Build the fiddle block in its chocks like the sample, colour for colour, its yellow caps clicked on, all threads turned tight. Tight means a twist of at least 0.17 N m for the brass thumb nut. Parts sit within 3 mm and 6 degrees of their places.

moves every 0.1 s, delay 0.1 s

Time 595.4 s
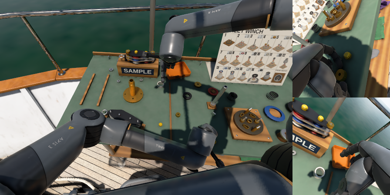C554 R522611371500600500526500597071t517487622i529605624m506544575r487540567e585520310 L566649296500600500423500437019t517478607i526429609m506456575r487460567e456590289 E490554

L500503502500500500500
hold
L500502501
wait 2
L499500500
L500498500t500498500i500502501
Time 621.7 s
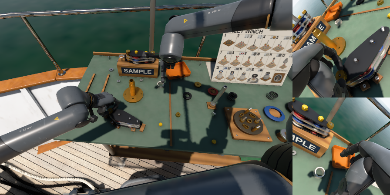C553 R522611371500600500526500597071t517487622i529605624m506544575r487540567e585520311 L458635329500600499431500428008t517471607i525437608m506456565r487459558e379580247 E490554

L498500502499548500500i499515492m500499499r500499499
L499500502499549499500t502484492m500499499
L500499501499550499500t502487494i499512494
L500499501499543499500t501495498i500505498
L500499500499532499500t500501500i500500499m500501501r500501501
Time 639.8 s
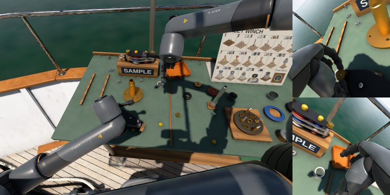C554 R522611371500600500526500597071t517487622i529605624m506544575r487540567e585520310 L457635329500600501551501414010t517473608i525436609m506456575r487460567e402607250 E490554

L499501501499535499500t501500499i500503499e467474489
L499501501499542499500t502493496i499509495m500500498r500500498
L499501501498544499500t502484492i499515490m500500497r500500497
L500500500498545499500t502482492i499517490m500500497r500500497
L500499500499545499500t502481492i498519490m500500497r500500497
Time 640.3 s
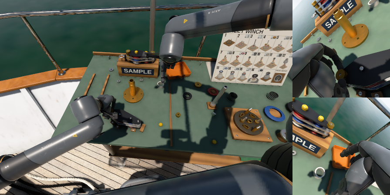C554 R522611371500600500526500597071t517487622i529605624m506544575r487540567e585520310 L458635329500600500483500401008t517472607i525438609m506456572r487460565e387593245 E490554

L500499500499544499500m500500497r500500497
L499499500499544499500i498519489m500500497r500500497
L499499501499545499500t503484493i499516491m500500497r500500497
L498499501498544499500t503487494i499514492m500500497r500500497
L499498501498540500500t501493497i499508496m500500499r500500499
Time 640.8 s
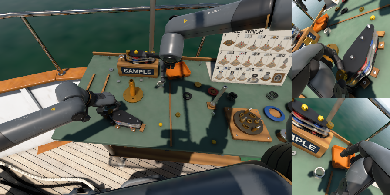C554 R522611371500600500526500597071t517487622i529605624m506544575r487540567e585520311 L459636329500600500416500446008t517472608i525438609m506456568r487460560e377574251 E490554

L501498500499533500500t500499500i500501500m500500502r500500502
L501498499500518499500t499501500i500499500
L500498500500496500500t499502500i500499500
L499500500500475501500t500502499i500498499
L500501499500462500500t500503499i500498499e495516474
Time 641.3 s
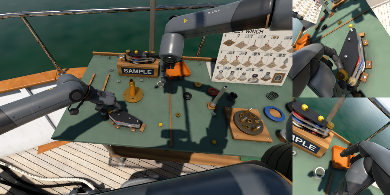C554 R522611371500600500526500597071t517487622i529605624m506544575r487540567e585520310 L459635329500600500404500471011t516474608i525436610m506456569r487460561e379569258 E490554

L500501499501455500500t500503500i500496500
L500501499501451500500t500501500i500495500m500500501r500500501
L501501499502450501500t501499500i500497500m500500503r500500503e515543478
L501501499502449501500t501499500m500500504r500500504
L500500499502449501500m500500504
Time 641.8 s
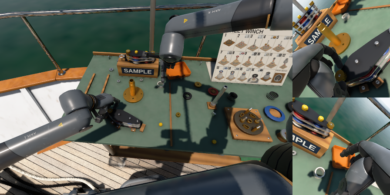C554 R522611371500600500526500597071t517487622i529605624m506544575r487540567e585520310 L458635329501600499459500409016t517476607i526431609m506456571r487460563e380583246 E490554

L500500499502449501500r500500502
L500501499501449502500t501499500i500501499m500500502r500500502e539539512
L500500498501449502500t501496499i500504498m500500499r500499500
L500499498501452502500t500496500i499504500m500500501r500500501
L501500498501461501500t500496500i500504501
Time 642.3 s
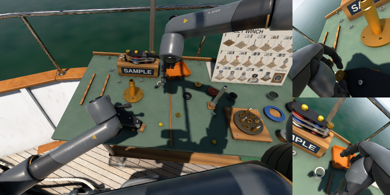C554 R522611371500600500526500597071t517487622i529605624m506544575r487540567e585520310 L457635329501600501557500418011t517473607i526434608m506456574r487459566e404608249 E490554

L501500499500477501500t500502501i500504501m500500501
L500500499499501501500t500503500i499505500e498498503
L499501500499523501500t501497498i500505497m500500499r500500499e474486495
L499502500498539500500t501488496i499510494m500500497r500500497
L500502500498548499500t502482493i499515491
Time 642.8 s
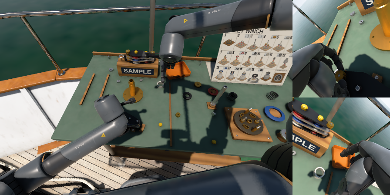C554 R522611371500600500526500597071t517487622i529605624m506544575r487540567e585520310 L457635329500600501554501416009t518473607i525438608m506456574r487460566e405608250 E490554

L500501500498551499500t502482493i499516491m500500497r500500497
L500501501499551499500t503481492i499518490m500500497r500500497e460460490
L500501501499551499500m500500497r500500497
L499501501498551499500m500500497r500500497
L499501502498551499500t504481491m500500497r500500497
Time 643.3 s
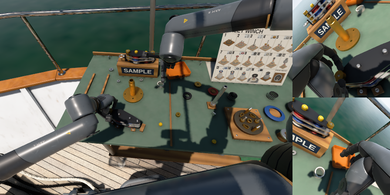C553 R522611371500600500526500597071t517487622i529605624m506544575r487540567e585520311 L458635329501600500465501406008t516472608i525438609m506456569r487460561e384589245 E490554

L499500502499550499500t503483492i499515491m500500497
L498500502499548500500t503485494i499513493m500500497r500499498
L499499502499546500500t501490496i499509496m500500499
L500499502499539500500t500498499i500503499m500500501r500500501
L500499502499525499500t499501500i500500499m500500502
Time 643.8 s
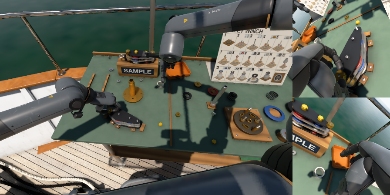C554 R522611371500600500526500597071t517487622i529605624m506544575r487540567e584520311 L459635329500600500405500468008t517472608i525438609m506456566r487459558e377570255 E490554

L499499502500502500500t499502500i500499500
L499500502500479501500t499503501i500498500
L499501500500464500500t500503501i500498500
L499501499501456500500t500502500i500497500
L500501499501452500500t500500499i500498499e503531473
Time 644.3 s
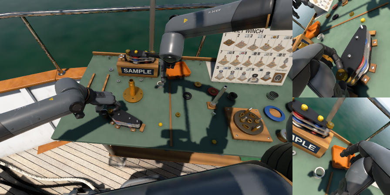C554 R522611371500600500526500597071t517487622i529605624m506544575r487540567e585520310 L458636329500600499416500446013t517475609i526435609m506456567r487459559e377569255 E490554

L501501499502450500500
L501501499502449501500i500498500m500500503r500500503
L501500499502450501500m500500505r500500505
L501500499502450501500m500500506r500500505
L500500499501449501500t501500500r500500504e537540511
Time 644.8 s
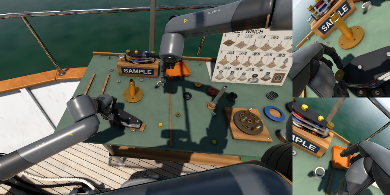C554 R522611371500600500526500597071t517487622i529605624m506544575r487540567e585520311 L458635329502600500492500400015t517475608i526432609m506456571r487460563e384590245 E490554

L500500498501448501500
L500500498501451502500m500500501
L501500498501459502500
L501499498500470502500e530515514
L500500498499484501500
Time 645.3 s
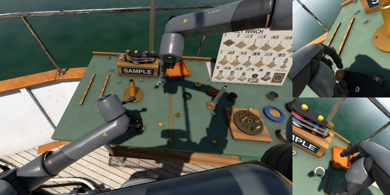C554 R522611371500600500526500597071t517487622i529605624m506544575r487540567e584520310 L457635329501600502569501428015t518475608i526432609m506456574r487460566e405608251 E490554

hold
hold
hold
L500500500500503500500t500497500i500503500
L499500501500507500500t500495500i500505500
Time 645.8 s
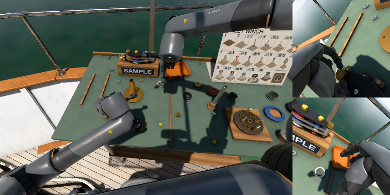C554 R522611371500600500526500597071t517487622i529605624m506544575r487540567e585520310 L457635328500600501575500434015t518475608i526432609m506456574r487460566e409609254 E490554

L498501501500514500500
L499501501499522500500t500501500i500505500
L499501501499532500500t500502500i500501500
L499501501499539499500t500494497i499506497m500500499r500500499e461474485
L499501500499543499500t501486494i499511493m500500497r500500497
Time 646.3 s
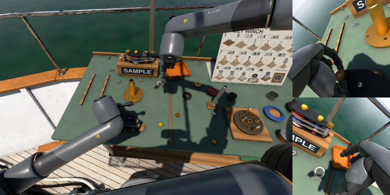C554 R522611371500600500526500597071t517487622i529605624m506544575r487540567e585520310 L457635329500600501543501410011t518474608i525437609m506456574r487460566e400605250 E490554

L499500500499542499500t502480492i499516491
L499500500499532499500t502482492m500500497r500500497
L499500500499521499500t502481492i498518491m500500497r500500497
L499500500499515499500i499518490m500500497
L499500501499514500500m500500497r500500497
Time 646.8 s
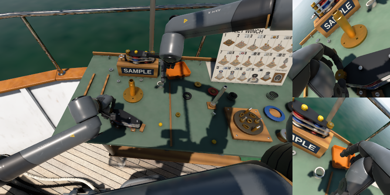C554 R522611371500600500526500597071t517487622i529605624m506544575r487540567e584520310 L457635329501600501483501401008t517471608i525438609m506456569r487460561e384590244 E490554

L499500501499514500500
L499500500499517500500m500500497r500499497
L499500501499527500500e486472506
L499500501499537500500t504481491m500500497r500499498
L498499501499542499500
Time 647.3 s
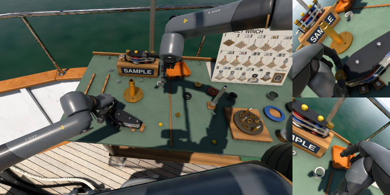C554 R522611371500600500526500597071t517487622i529605624m506544575r487540567e584520311 L458636329501600500443501418008t516471608i525438609m506456565r487459557e378579247 E490554

L498499501498543499500t504483492i499517490m500499498r500499499
L498499501499543500500t503485494i499515492
L499498501499542500500t501490496i499511495
L499498500499536500500t500496499i500504499
L499498500499525500500t500501500i500500499m500501501r500501500
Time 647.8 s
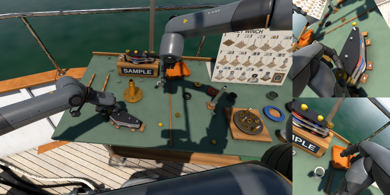C554 R522611371500600500526500597071t517487622i529605624m506544575r487540567e584520311 L459636329501600499403501474009t517471608i525437610m506455563r486458556e377567257 E490554

L499499501500504500500i500499500
L499499501500483501500t500502499i500499499
L498500500500466501500t500503500i500498500e492506478
L498501499501457500500t500504500i500497499e495520470
L499501499501454500500t500501500
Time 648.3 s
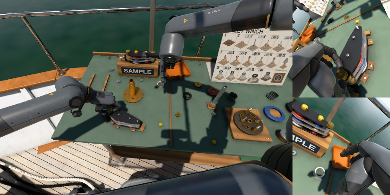C554 R522611371500600500526500597071t517487622i529605624m506544575r487540567e584520311 L458636329500600499411499455013t517474608i526434610m506456564r487458556e377568257 E490554

L500501499501452500500
L501501499502451501500i500499500m500500504r500501504
R501500500 L502501500502451501500m500500506r500501505
L502501500502450501500t500501500m500500506r500501505
L501501499502449501500t500499500i500501500m500500507r500500507
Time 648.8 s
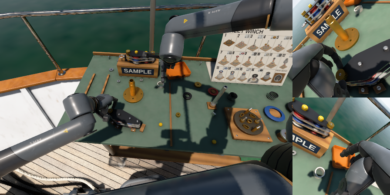C554 R522611371500600500526500597071t517487622i529605624m506544575r487540567e585520311 L457636330501600500479500402014t517475608i526432609m506456569r487460561e382586245 E490554

L500500498501449501500t500498499i500502499r500500505
L499500498501449502500t501495498i500505498m500500501r500500501
L500500498501457502500t501490497i499509497m500500497r500500497
L501499498501467502500t502486495i499511495e533518515
L501499500500489501500t502485495i499511495m500500497r500500497
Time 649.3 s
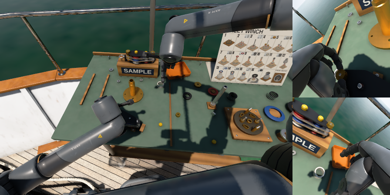C554 R522611371500600500526500597071t517487622i529605624m506544575r487540567e585520310 L456636329501600502561501421008t517472607i525437607m506456572r487460564e402607249 E490554

L500500501499513500500t503483493i499513493m500500497r500500497
L499501501498532500500t504483492i499516491m500500497
L499502502498544500500t504482492m500500497r500500497e459471487
L500502502498550500500m500500497
L500502502498551500500m500500497r500499498
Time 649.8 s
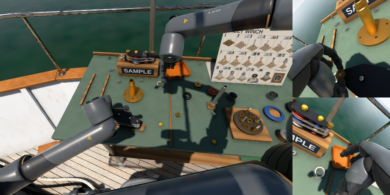C553 R522611371500600500526500597071t517487622i529605624m506544575r487540567e585520311 L457635330501600501514501401007t516470607i525437608m506456567r487460559e390597246 E490554

L500502502498551500500
L500502501498551499500t504481491m500499498r500499499
L500501501498551499500
L500501501498549500500t504482491i499516492r500499499
L500500501499547500500t504483492i499515493
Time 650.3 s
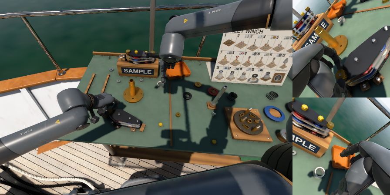C554 R523611371500600500526500597071t517487622i529605624m506544575r487540567e585520310 L458635329501600500435501424008t516470607i525437608m506455564r487458557e379579247 E490554

L499500500499546500500i499514493r500499499
L500500500499543500500t501491497i499508497
L500499499498535499500t500501500i500501500r500501501
R499500500 L500499499i500500499r500501501
L500500500500495500500t500502500i500499499
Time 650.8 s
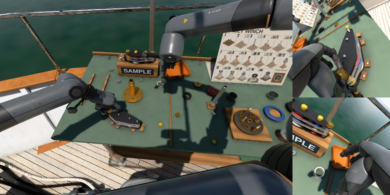C554 R522611371500600500526500597071t517487622i529605624m506544575r487540567e585520310 L458636329501600499401500486009t516471608i526436609m506455564r487458557e379568260 E490554

L498501500501474501500t500503501i500498499
L499501499501461500500e493511473
L500501498501455500500t500502500i500499500
L500501499501453500500e503532472
L501501500501452500500t500500499
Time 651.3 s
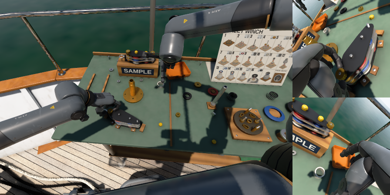C554 R522611371500600500526500597071t517487622i529605624m506544575r487540567e585520311 L458636329500600499431500428014t516474608i526433608m506455564r487458557e378576249 E490554

L501501500502450501500m500501502r500500502
L501500499502449501500m500501505r500501504
L501500499502449501500t500501500i500499501m500500506r500501505
R501500500 L500500499502449501500t501501500m500500506r500501505
L501500499501449501500e542537515
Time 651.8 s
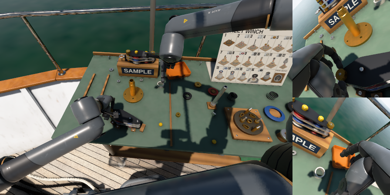C553 R522611371500600500526500597071t517487622i529605624m506544575r487540567e585520311 L457636329501600501508500400014t515475608i526433608m506456569r487459562e388594245 E490554

L502500499501453501500t503500499
L503499500501462502500
L504500500500473502500t504500500
L504500501499486501500t505500500
Lt505500501
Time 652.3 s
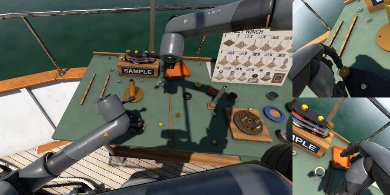C554 R523611371500600500526500597071t517487622i529605624m506544575r487540567e585520311 L456635329500600501570501428014t514475607i526432609m506456572r487460564e407609251 E490554

L503502501t506501501
hold
L503502501499503500500t506501501
L504502502499509500500
L504502502499514500500e486492499
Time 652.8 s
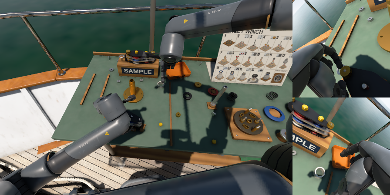C553 R523611371500600500526500597071t517487622i529605624m506544575r487540567e585520311 L456635329500600501568501427014t516474607i526432609m506456572r487460564e408609251 E490554

L503502502499516500500t506501502
L503501502499517500500
R500500501 L503501501499516500500t505502502
L503502501499513500500
L503502501499507500500
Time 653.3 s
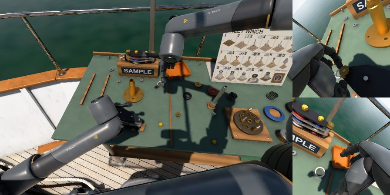C554 R522611371500600500526500597071t517487622i529605624m506544575r487540567e585520311 L456635329500600502546501411014t518475608i526432609m506456572r487460564e400605249 E490554

Lt503501501
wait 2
Lt502501500
Lt502505500i500496500m500500501
L502501499t503510500i501492500m500500502r500500501
Lt503511500r500500502
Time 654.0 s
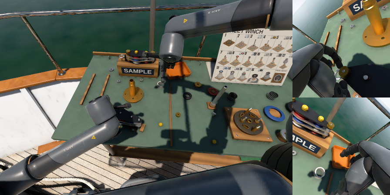C554 R522611371500600500526500597071t517487622i529605624m506544575r487540567e585520311 L456635329500600502542501409016t518476608i526431609m506456572r487460564e398604248 E490554

Lt502508499
L501500500m500500501
L500499499t498499499i500499500
Lt497497499
L499498499
